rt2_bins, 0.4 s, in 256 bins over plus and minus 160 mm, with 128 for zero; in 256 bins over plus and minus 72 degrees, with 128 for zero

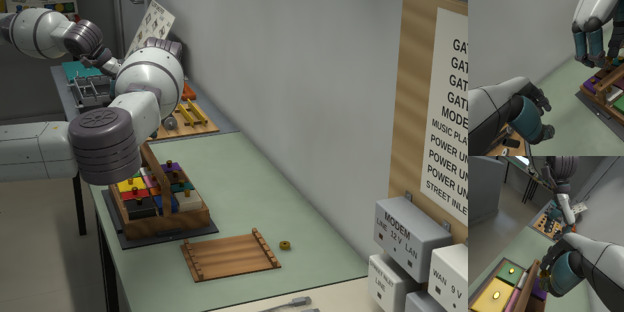R 694 79 1051, 1 0 -100, 5 100 0, 17, tips 21 39 153, 34 76 154, 9 76 155. L 683 286 1025, 1 0 -100, -99 12 -1, 32, tips 21 -32 153, 34 -84 155, 9 -84 155. Base. Camera 363 -1605 1708, 29 87 -40, 95 -32 -2

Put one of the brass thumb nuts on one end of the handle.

0 117 158 121 128 128 139 251 129 129 128 128 128 128 128 128 128 128 128 128 128 128 128 187 128 128 128 128 128 128 128 128 128 128 128 128
